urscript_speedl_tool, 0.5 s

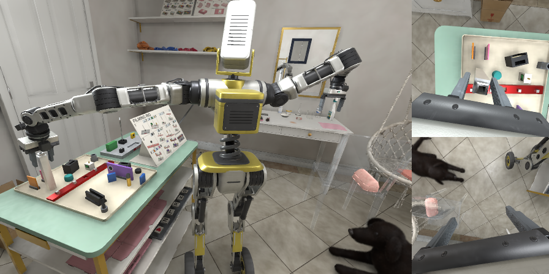R 747 222 1077, 0 100 0, -99 0 -13, 110. L -669 413 683, -23 97 11, 46 0 89, 46. Base. Camera 560, 2 37 93, 100 -4 0

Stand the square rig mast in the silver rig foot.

speedl(in_tool([0.000, 0.000, 0.000, 0.00, 0.00, 0.00]), a=5) # right
rq_move(0) # right
speedl(in_tool([-0.001, 0.000, 0.001, 0.00, 0.00, 0.00]), a=5) # left
rq_move(255) # left
set_base([0.000, 0.000, 0.000])
